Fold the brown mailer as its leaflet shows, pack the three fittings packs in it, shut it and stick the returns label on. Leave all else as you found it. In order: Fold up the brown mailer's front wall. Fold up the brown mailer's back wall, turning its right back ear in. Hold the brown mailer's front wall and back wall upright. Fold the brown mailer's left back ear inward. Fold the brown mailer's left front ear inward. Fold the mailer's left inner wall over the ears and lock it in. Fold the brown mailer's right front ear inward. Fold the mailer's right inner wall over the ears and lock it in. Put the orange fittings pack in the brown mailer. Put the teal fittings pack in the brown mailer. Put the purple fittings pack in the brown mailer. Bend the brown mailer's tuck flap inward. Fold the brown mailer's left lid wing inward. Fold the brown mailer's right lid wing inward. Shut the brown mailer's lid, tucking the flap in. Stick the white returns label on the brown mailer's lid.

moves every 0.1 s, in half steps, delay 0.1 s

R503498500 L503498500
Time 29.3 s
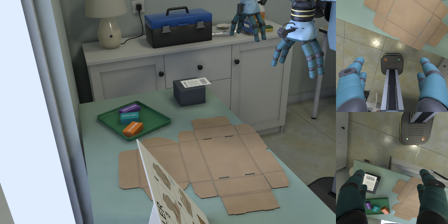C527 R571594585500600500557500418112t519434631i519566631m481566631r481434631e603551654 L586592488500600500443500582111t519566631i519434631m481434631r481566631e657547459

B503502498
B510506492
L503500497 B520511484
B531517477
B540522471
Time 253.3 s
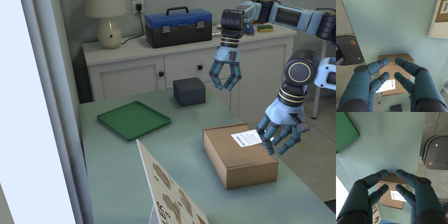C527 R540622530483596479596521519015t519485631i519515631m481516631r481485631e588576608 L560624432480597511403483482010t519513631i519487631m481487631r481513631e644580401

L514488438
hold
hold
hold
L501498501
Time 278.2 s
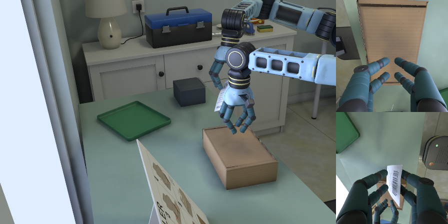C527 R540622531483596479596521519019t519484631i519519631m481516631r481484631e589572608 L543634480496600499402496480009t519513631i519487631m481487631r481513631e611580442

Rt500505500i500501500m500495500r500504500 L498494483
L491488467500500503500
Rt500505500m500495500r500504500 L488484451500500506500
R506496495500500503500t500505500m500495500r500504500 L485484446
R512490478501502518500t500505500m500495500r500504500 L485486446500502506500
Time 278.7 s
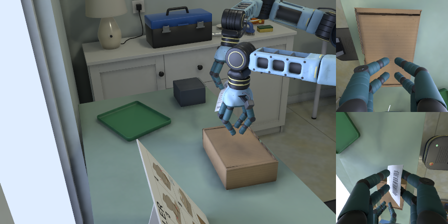C527 R540622531483596479596521519015t519489631i519520631m481511631r481488631e589572608 L541633476495600499402495480009t519513631i519487631m481487631r481513631e612580440

R520484460501504537500t500505500m500495500r500504500 L484488444498500504500
R528482442502506552500t500504500m500495500r500504500 L482492446498500504500
R531480428502506561500t500503500r500504500e494466467 L481494444498500504500
R529488419500506559500t500501500m500499499r500501500e487464447 L481496444
R528498412501506557500t500502499i500495499m500494497r500505498 L481496447
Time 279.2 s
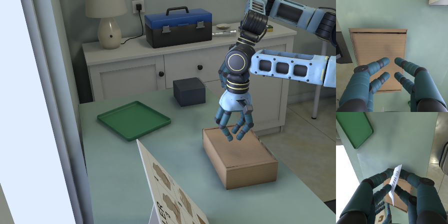C527 R543619522456588481587547516008t518496631i519520631m481506632r481492631e589568606 L537631465492600499402492481009t519513631i519487631m481487631r481513631e613579437

R524512402499506552500t500505497i500490497m500490495r500509496 L487498463
R520522395498506551500m500490495
R518526393497506547500t500504498i500493498m500490495r500510496
R517526397497506541500i500496499
R517524400499504531500i500497499e487512374
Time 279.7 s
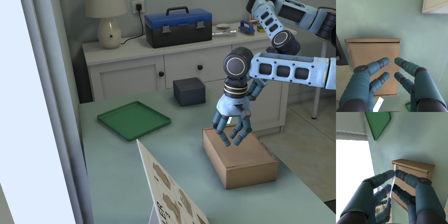C527 R547622500425565484564576512000t519499629i519513629m481505631r481493631e583565582 L535631459492600498402492481009t519513631i519487631m481487631r481513631e613580437

R515524404499502523500m500490496e495516382 L503498500
R513522411e500520397
R512520421497500508500e503522415
R509512448498500504500m500490495
R505506473
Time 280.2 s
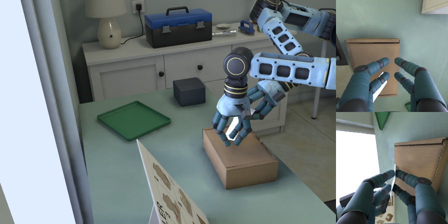C527 R549626482419556484555583511000t519499629i519513629m481505631r481493631e583568562 L535631458492600498402492481009t519513631i519487631m481487631r481513631e613580437

hold
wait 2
Rr500510495
hold
hold
R501500504r500509496
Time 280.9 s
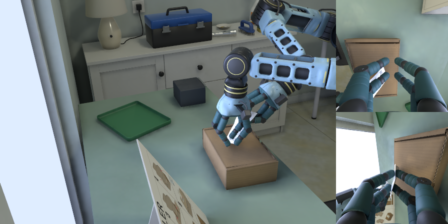C527 R549627481419556484555583511000t519499629i519513629m481505631r481493631e583568561 L535631459492600498402492481009t519513631i519487631m481487631r481513631e613580437

hold
hold
R501498501
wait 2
L501492486497528500500t500506500i500494500m500494500r500506500
L498484472494558500500
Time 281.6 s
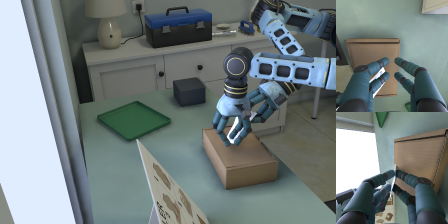C527 R549627482419556484555583511000t519499629i519513629m481505631r481493631e583568561 L535631459492600498402492481010t519513631i519487631m481487631r481513631e613580437

L497482465493582501500t500505500
L498484469492590500500
R500492500501502501500 L501488477492592500500
R497486500506502503500 L503492486492592500500
R496486498514506506500 L505494490492594500500
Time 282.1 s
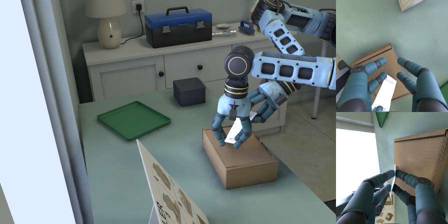C527 R549626482418556485555583511000t519499629i519513629m481505631r481493631e583568560 L534628453491600498407493536021t519519631i519481631m481481631r481519631e613579435

R494492497522508509500 L505496493492594500500
R493500495529512511500 L505498493490594498500
R492506494533512513500 L505498493490594498500
R492506494536514513500 L504498496490594498500
R493506495536514513500 L504496496493588498500
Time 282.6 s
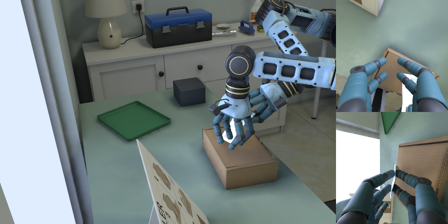C527 R547626481414552499550584522000t519499629i519513629m481505631r481493631e586568550 L534628451491600498448497586021t519519631i519481631m481481631r481519631e614579434

R493506495536514513500 L504496499496564498500
R494508497533512513500 L504498499497536500500
R497504497525508509500 L503498500
hold
R501500501506502503500r500510495
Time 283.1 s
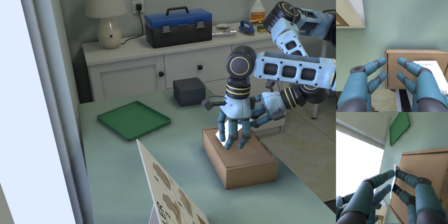C527 R545627480411543517546581536000t519499629i519513629m481505631r481493631e590571541 L535627450491600498481500598021t519519631i519481631m481481631r481519631e614579434

hold
hold
Rt500501500
hold
hold
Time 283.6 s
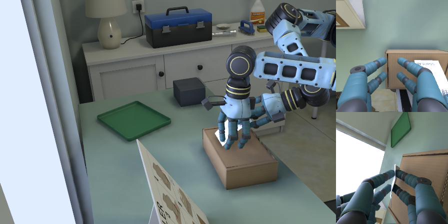C527 R545627480411542519546581538000t519499629i519513629m481505631r481493631e591572539 L534627450491600498481500598021t519519631i519481631m481481631r481519631e614579434

Rt500502499 L503498506
hold
hold
hold
hold
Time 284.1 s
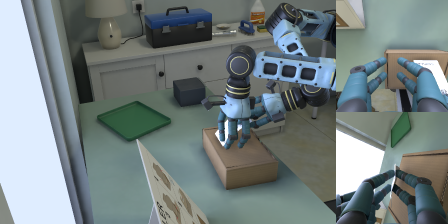C527 R545627480411542518546581538000t519499629i519513629m481505631r481493631e591572539 L534627450491600498481500598021t519519631i519481631m481481631r481519631e614579434

R498506504497502500500
R495514507493502498500
R498524507
R504528507496502496500 L501500504
R511530506 L499504523
R515530505500500494500 L495506542
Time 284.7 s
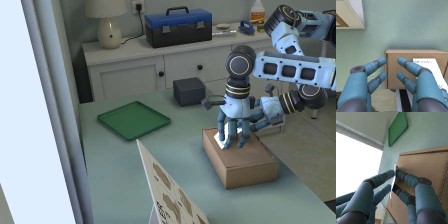C527 R545631481412544518547581535000t519499629i519513629m481505631r481493631e590573540 L534627451491600498481500598021t519519631i519481631m481481631r481519631e614579434

R515532505500500494500 L492508559
R513530505502500493500 L490510569
R510522505500500494500 L490512572
R506512503r500509496 L489512570
L492514565
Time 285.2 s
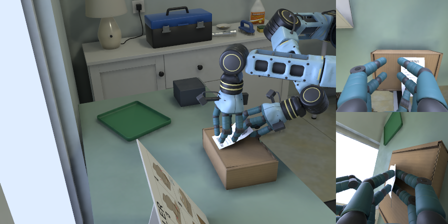C527 R547637481414547519550579535000t519499629i519513629m481505631r481493631e590576539 L532629462491600498481500598021t519519631i519481631m481481631r481519631e611580442

L493516561
L496522555
L498526551
L500528544
L501526540
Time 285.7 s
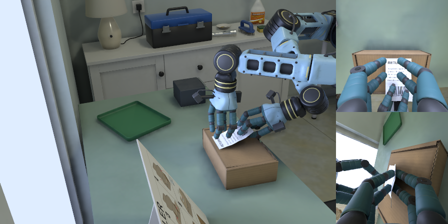C527 R547637481414547519551579535000t519499629i519513629m481505631r481493631e590576539 L530634475491600498481500598021t519519631i519481631m481481631r481519631e608583454

L503518527
L504510516
hold
hold
hold
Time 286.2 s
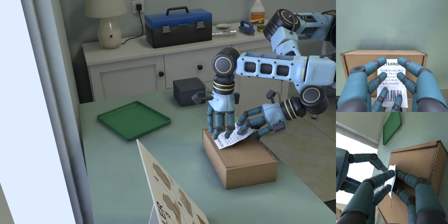C527 R547637481414547519551579535000t519499629i519513629m481505631r481493631e590576539 L530637478491600498481500598021t519519631i519481631m481481631r481519631e608584456

hold
hold
L504498499
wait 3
L504510499
L503520500
L501528499500498500500
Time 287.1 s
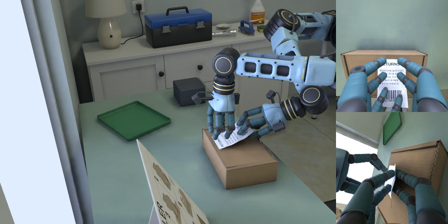C527 R547637481414547519551579535000t519499629i519513629m481505631r481493631e590576539 L530638478491600498481500598021t519519631i519481631m481481631r481519631e608585456

L503526500
L503522500
Rt500502499 L504520502
L504518502
L504518502
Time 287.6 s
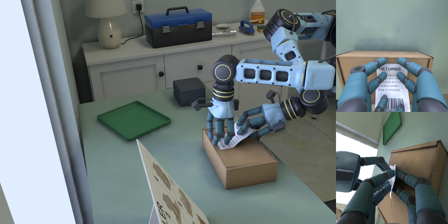C527 R547637481414547519551579535000t519499629i519513629m481505631r481493631e590576539 L529642478491600498480500598021t519519631i519481631m481481631r481519631e608587456

Rm500490495
L503516500
hold
Lm500499501
Lr500500501
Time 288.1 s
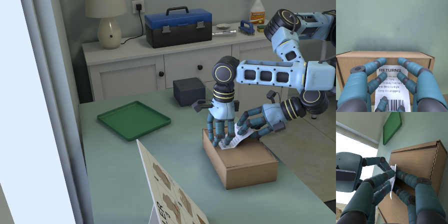C527 R548637481414547519551579535000t519499629i519513629m481505631r481493631e590577539 L530643477492600498480500598021t519519631i519481631m481482630r481519630e608587457

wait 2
Rt500501500i500499500m500495498r500505498 Lm500498502
Rt500499500i500501500m500501500r500501500
Rt500498500i500502500m500502500r500498500
Rt500496500i500504500m500504500r500496500 Lr500499502
Rt500489501i500508501m500510500r500491500 Lm500497502
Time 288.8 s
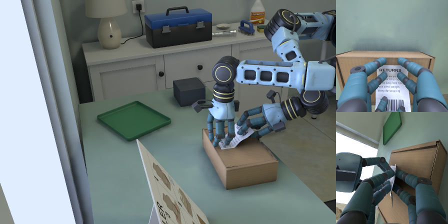C527 R548637482414547519551579535002t519497629i519515629m481507631r481491631e590576539 L530643477492600498480500598021t519519631i519481631m481482631r481519631e608587457

Rt500489501m500512500r500493500
Rt500491501i500503501m500511500
Rt500495501i500498501m500508500
Ri500495501m500505500
hold
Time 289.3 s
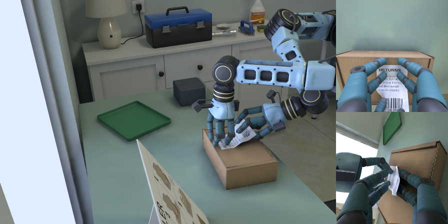C527 R548637482414547519551579535018t519485631i519518631m481519631r481484631e590576539 L530642478492600499480500598021t519519631i519481631m481481631r481519631e608587457

R503500500m500501500 Lr500501501
R507500502i500499500 Lm500497502
R513500502m500499500 Lm500497501
R517500504m500498500
R518500502m500497500
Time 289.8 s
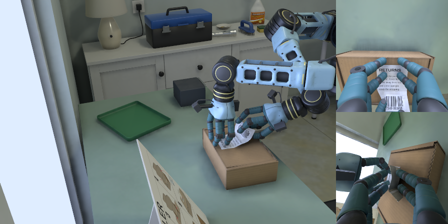C527 R549637482414547519551579535016t519484631i519516631m481520631r481484631e590576539 L530643478492600499480500598021t519519631i519481631m481481631r481518631e608587457

R521498502m500497500
R515500502m500497500
R510500502 Lr500501500
hold
Lr500502501
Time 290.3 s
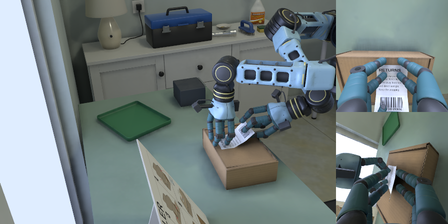C527 R552637482414547518551579535016t519484631i519516631m481516631r481484631e590576539 L530643477492600499480500598021t519519631i519481631m481482631r481519631e608587457

Lm500496502r500501501
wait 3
R499500499 Lm500495502
hold
R499502499
hold
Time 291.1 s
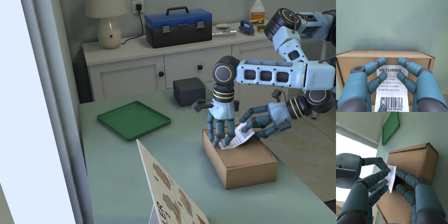C527 R552637482414547519551579535016t519484631i519516631m481516631r481484631e590576539 L530643477492600498480500598021t519519631i519481631m481482631r481519631e608587457

hold
Lm500495503
Lr500501502
R503500500 Lm500494503
R514500503
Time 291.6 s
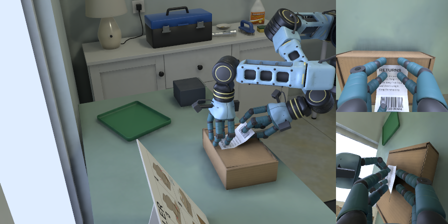C527 R552637482414547519551579535016t519484631i519516631m481516631r481484631e590576539 L530643477492600498480500598021t519519631i519481631m481482631r481519631e608587457

R527498505
R539498507 Lm500494502
R544496509
R548492513497502497500
R546486520492506494500
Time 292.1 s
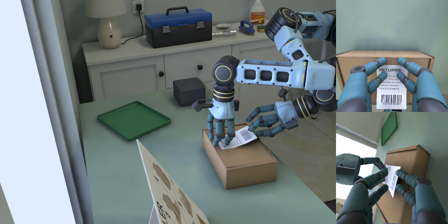C527 R559637484414547518551579535016t519484631i519516631m481516631r481484631e590575539 L530642478492600498480500598021t519519631i519481631m481482631r481519631e608587457

R537474534478514488500 Lm500493502r500502501
R524464549465522480500e478460564
R506456565456524473500e472446597
R493456578453520464500e469448629 Lr500502500
R471460589461506455500 Lm500493501
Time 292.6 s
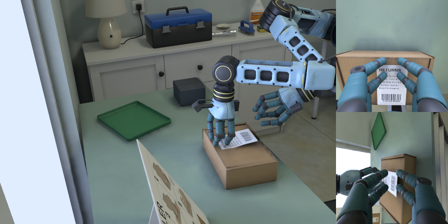C527 R563630494424563515564576511016t519484631i519516631m481516631r481484631e585567553 L530642477492600498480500598021t519519631i519481631m481482631r481519631e608587457

R451468600469492449500e474496696
R432470609475480444500e489520712 L501516501
R422474616477474440500
R417474620477470440500 Lm500493503
R417474617475468441500 Lr500502502
